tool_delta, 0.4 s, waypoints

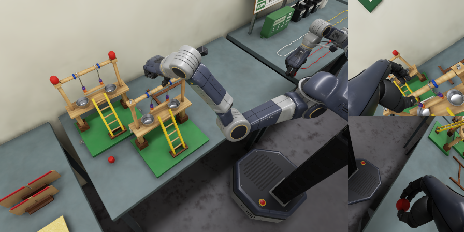R 633 792 861, 20 97 14, -78 24 -58, 23, tips 14 26 124, 24 64 125, 6 64 125, -10 43 56, -22 42 51. L -57 555 572, -13 98 15, 62 19 -76, 35, tips 15 -22 125, 24 -72 126, 7 -72 125, -10 -42 59, -22 -41 54. Base. Camera 951, 0 81 59, 100 1 0

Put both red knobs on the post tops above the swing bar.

R500500500500500500485t502512497i500494498m501493497r500499500l500500500 L499491466500500500509t500505500i500496500m500496500r501503505l501501505
